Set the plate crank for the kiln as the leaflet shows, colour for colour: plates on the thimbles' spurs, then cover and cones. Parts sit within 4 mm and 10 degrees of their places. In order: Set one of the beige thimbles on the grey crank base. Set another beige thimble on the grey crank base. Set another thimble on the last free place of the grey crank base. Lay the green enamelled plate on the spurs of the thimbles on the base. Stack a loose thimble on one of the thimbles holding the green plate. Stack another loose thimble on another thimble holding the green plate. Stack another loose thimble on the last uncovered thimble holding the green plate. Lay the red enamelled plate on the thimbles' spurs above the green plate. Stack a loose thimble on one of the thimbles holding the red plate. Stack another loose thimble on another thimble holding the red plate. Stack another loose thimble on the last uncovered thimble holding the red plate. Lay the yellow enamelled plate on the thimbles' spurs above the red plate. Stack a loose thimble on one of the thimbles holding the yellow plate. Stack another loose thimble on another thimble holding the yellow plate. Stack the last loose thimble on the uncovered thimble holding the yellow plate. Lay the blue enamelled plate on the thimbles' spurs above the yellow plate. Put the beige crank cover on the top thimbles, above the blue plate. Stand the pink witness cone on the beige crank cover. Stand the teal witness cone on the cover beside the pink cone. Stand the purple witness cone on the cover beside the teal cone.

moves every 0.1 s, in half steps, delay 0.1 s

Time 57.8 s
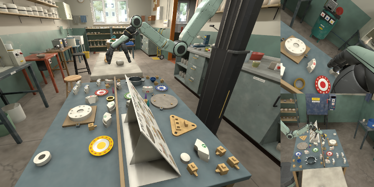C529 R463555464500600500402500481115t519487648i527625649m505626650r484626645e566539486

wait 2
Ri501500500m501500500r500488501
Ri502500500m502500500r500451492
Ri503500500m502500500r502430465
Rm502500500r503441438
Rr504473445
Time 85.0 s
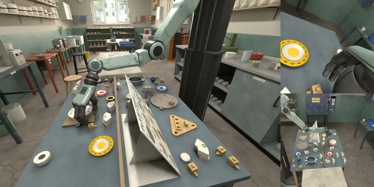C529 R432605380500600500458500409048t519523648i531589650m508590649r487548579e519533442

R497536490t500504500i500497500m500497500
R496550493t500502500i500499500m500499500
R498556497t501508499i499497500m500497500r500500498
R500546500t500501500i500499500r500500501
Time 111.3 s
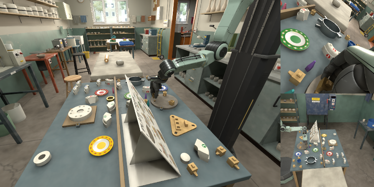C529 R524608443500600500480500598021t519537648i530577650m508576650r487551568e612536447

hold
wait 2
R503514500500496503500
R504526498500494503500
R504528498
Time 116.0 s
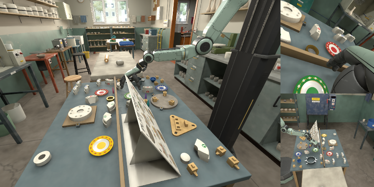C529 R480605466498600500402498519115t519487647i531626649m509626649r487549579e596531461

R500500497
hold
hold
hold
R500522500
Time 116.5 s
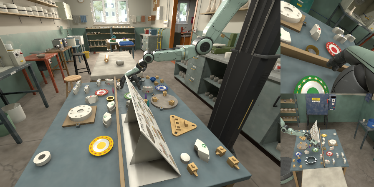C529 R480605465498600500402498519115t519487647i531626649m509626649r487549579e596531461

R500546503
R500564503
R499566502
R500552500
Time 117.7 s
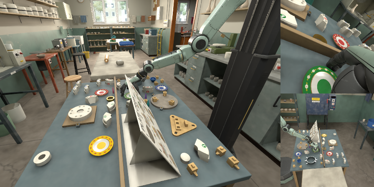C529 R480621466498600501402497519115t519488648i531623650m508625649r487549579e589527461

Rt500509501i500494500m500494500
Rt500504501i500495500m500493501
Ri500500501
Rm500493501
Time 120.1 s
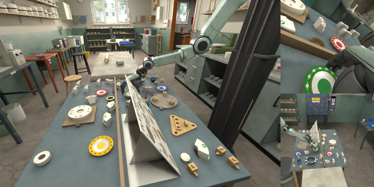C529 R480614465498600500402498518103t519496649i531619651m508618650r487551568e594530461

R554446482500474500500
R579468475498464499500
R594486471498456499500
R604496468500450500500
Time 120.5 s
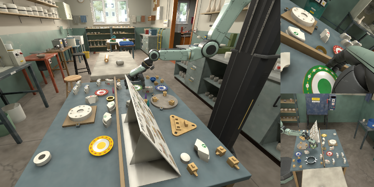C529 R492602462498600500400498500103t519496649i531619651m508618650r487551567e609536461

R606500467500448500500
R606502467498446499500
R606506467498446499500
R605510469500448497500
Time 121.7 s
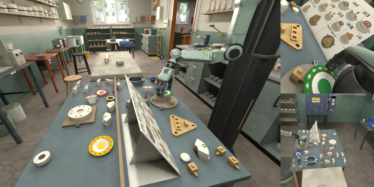C529 R542604446499600499435498424103t519496649i531619651m508618650r487552567e642540458

hold
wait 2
R502520501502500504500
R503540502504500505500
R504542501502500504500
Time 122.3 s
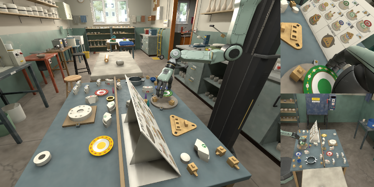C529 R541606446498600499435498424103t519496649i531619651m508618650r487552567e643540458

R500532500
R500526500502500501500
R500520500
R500512500
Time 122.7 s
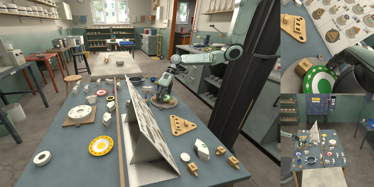C529 R542614446496600501435498424103t519496649i531619651m508618650r487552567e643540458

hold
hold
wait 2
Rt500512501i500495501m500494500
Rt499500500i500499500m500499500
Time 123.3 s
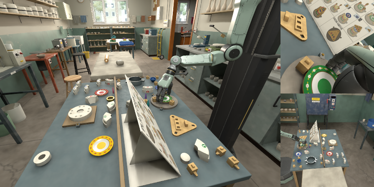C529 R542616446496600501435498424104t519496649i531619651m508618650r487552567e643540458

Rt500499500i500501500m500501500
hold
Rt500500501i500501500m500501500
Rm500501500
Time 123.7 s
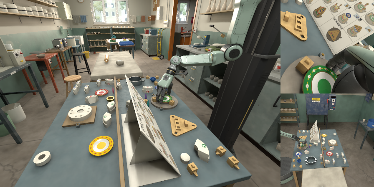C529 R542616446496600501435498424108t519493648i531620650m508620650r487552567e643540458

Rt500496499i500503499m500505500r500500501
R500498500t501494498i500504499m500506500r500498506
R500486500r500497508
R500470500r500497508
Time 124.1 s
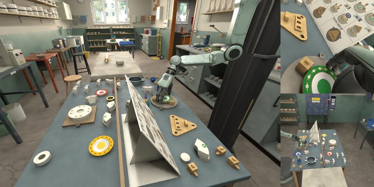C529 R542615446496600501435498424115t519488648i531624649m508625650r487550571e643540458

R500450500t500499500i499501500r500499506
R500440500r500500504
R500450500
R500466500t500501500
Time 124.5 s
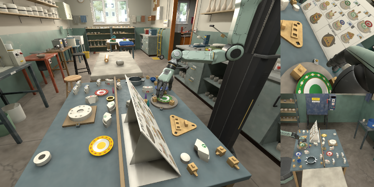C529 R542604446496600501435498424115t519486647i531626649m508626650r487548579e644540458

R500482500r500500501
hold
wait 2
Ri498500500m499492500
Ri495500500m498469494
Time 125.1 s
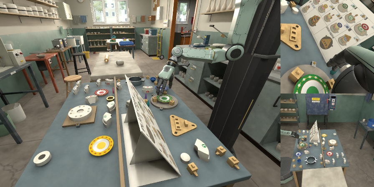C529 R542601446496600501435498424115t519487647i530625649m508626650r487548580e644540458

Ri492500499m498440472
Ri492500499m500439447
Rm502463453
Ri497500500
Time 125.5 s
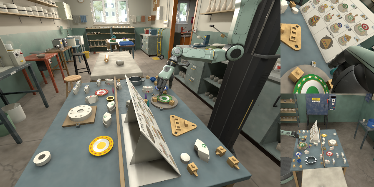C529 R542601446496600501435498424088t519487647i522625648m506565621r487548580e644540458

Rm501497492
Rm500499494
hold
hold
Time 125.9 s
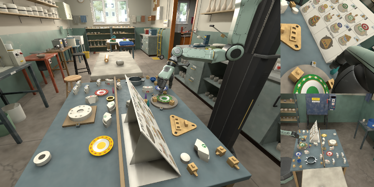C529 R542601446496600501435498424082t519487647i520625648m508552593r487548580e644540458

R485502497502508504500t500507502i500498501
R469504492504520508500t500511502i500495502
R452506488509532511500t500513501i500492501
R437506485512538514500t500512500i500490501
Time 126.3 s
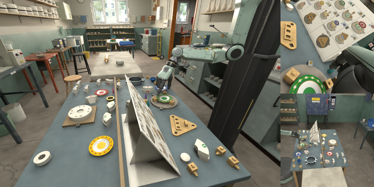C529 R538601446494600503429498429075t519493649i520623649m508552590r487548580e645540458

R434506483512540514500t500510500i500491500
R437506485512538514500t500510500
R442504486512534511500t500510500i500495499
R446504486512532511500t500511500i500493500
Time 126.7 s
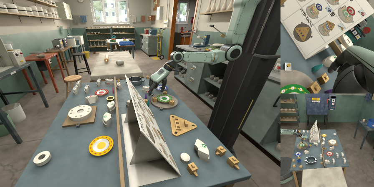C529 R524603443488598515412497453054t520507649i520610651m508552590r487548580e641540459

R446504486513532509500t500510500i500490500
R449504486513530509500t500509500i500489500
R455502488511526508500t500508500i500490500
R465502490509520504500t500501500i500491500
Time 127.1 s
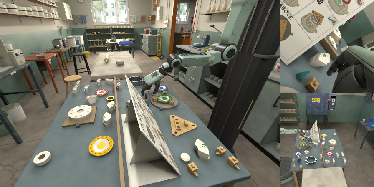C529 R512604441487595527403494475037t520520649i520599650m508552590r487548580e631540457

R481502496505512503500t500502500i500495500
Rt500502500i500494500
R502498501500500500500t500499500i500498500
Rt500505499i500492499m500500499r500500499
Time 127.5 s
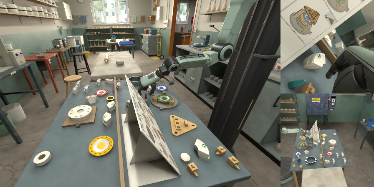C529 R507604440488594533401493484029t519523649i520590650m508552590r487548580e625539455

Rt500501500i500498500m500501500r500500501
Rt500504499i500495499r500500499
Rt500500501i500501500r500500501
R500500500t500499500
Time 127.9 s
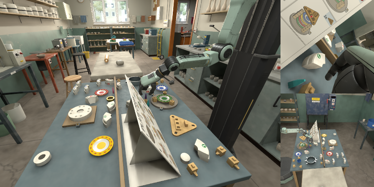C529 R507604440488594532401493484024t520526649i520586650m508553589r487548580e625539455

R500504500t500500501i500499500
R500518500t500502500i500499500
R499534502t500507499i500494499m500500499r500500498
R499546502500502500500t500502500i499499500m500499500r500500499
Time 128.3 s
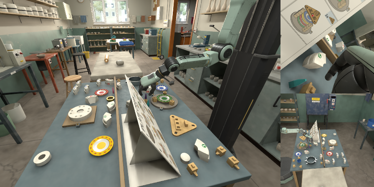C529 R508606440488594532401493484023t520526649i520585650m508553590r487548580e625539455

R499548502t500504500i500498500
R500540500t500499500i500501500r500500501
R502528501t500499500
hold
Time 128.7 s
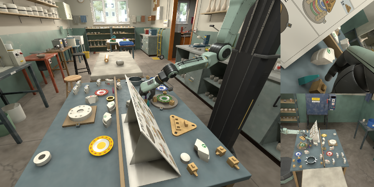C529 R507616441489594533401493485018t520531649i520583650m508552590r487548579e622539454

R500502500
hold
hold
hold
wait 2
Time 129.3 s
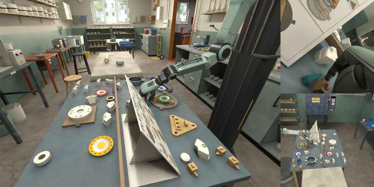C529 R507617441489594533401493485019t519529649i520583649m508552590r487548580e622539454

R500498500
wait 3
Rt500504500i500499501
Rt500505500i500497501
Rt500505500i500496500
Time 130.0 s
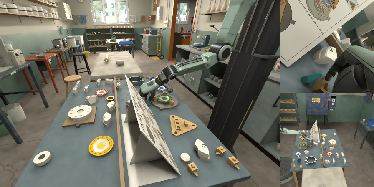C529 R507617441489594533401493485019t519530649i520583650m508552590r487548580e622539454

Rt500505500i500494500
Rt500504500i501494500
Rt500504500i501495500
Rt500502499
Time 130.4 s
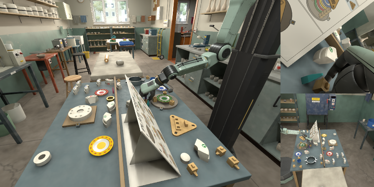C529 R507617441489594533401493485010t520535649i520579651m508552590r487548580e622539454

Rt501508497i501491497m500500497r500500498
Rt501513496i502486496m500499496r500500496
Rt501515496i502485495
R500488500m500500496r500500496
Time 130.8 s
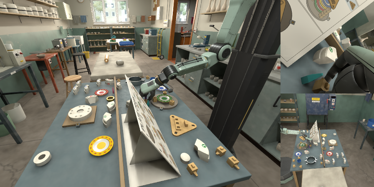C529 R507617441489594533401493485009t520536648i521576650m508552587r487548578e622539454

R500468500m500500496r500500497
R503442500500502500500t502515496m500500496r500500497
R511420498500506500500m500500496r500501497
R522420496500516500500
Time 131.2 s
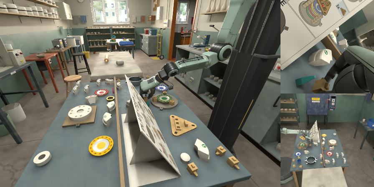C529 R508610441489594533401493486008t520536648i521576650m508551582r487548574e624539455

R537444492500528500500m500500496r500501497
R552474488501538498500
R564494486501548498500m500501497r500501497
R569502485503554500500
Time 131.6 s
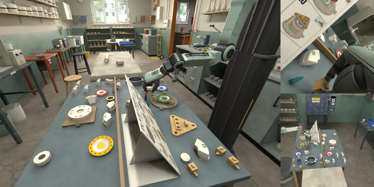C529 R516598439495594534400493505008t520536648i521576650m508552578r487550570e629540455

R574504486503554500500
R574504486501554498500m500502499r500501499
R574504486501556498500
R571504486501554498500
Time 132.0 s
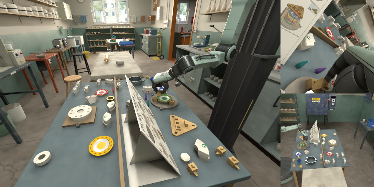C529 R533598436508594533410492544009t520536648i521576650m508553576r487551568e629540453

R570504488501552498500
R560504491500546497500
R545502492500534497500
R526500494501520498500
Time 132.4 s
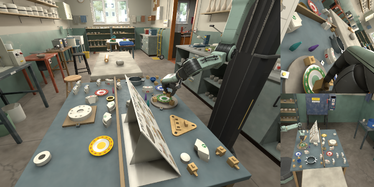C529 R548599433520594528433492574009t520536648i521576650m508554575r487551568e627539450

R510500497501508498500
hold
hold
hold
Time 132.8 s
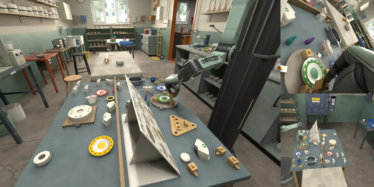C529 R551599432523594526440492580009t520536648i521576650m508554575r487551568e626539449

hold
hold
hold
R503514500500496500500
R506526499500492500500
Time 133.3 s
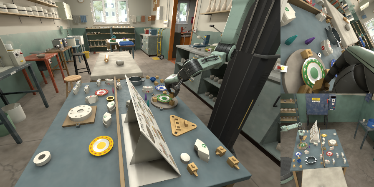C529 R551599432523594526440492580009t520536648i521576650m508554575r487551568e626539449

R506528499
R503526500
R500522500
R498516499
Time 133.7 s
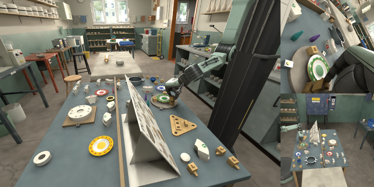C529 R552606432522594527437492578009t520536648i521576650m508554575r487551568e627539449

R500508500
hold
hold
hold
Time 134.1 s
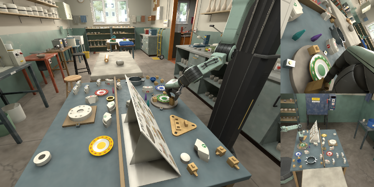C529 R552607432522594527437492578009t520536648i521576650m508554575r487551568e627539449

hold
R500502500t501508498i501493498
Rt501500500i500499500
Rt500499500i500501500
Rt500499500
Rt500499500i500501500
Rt500499500i500501500
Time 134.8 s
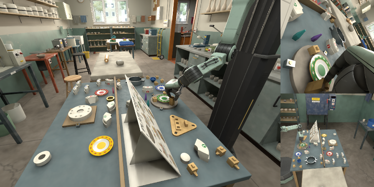C529 R552607431522594527437492578012t520535648i520578650m508554576r487551568e627539449

Rt500495500i499505500m500500501r500500501
R500498500t500492500i499509500m500499506r500498506
R500486500i499510500m500499507r500499506
R500470500t500495500i500505500m500500507r500499507
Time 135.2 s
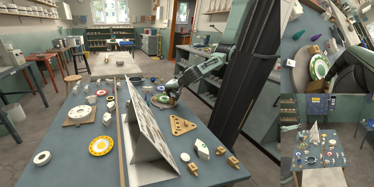C529 R552607431522594527437492578021t519529649i520585650m508553579r487550571e627539449

R500452500t500498500i500501500m500500507r500499506
R500442500i500498500m500499506r500498505
R500450500m500500503r500499503
R500466500502500501500m500500502
